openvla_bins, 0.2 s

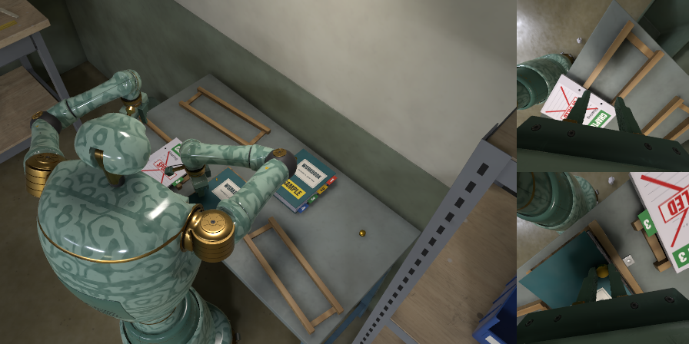R -203 63 1544, 0 58 81, -39 -75 54, 20. L -430 -170 1622, 0 59 81, 37 -75 55, 44. Base. Camera 1353, 1 -59 -81

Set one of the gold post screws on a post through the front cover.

128 128 128 127 92 78 77 128 128 128 128 128 128 103 128 128 128
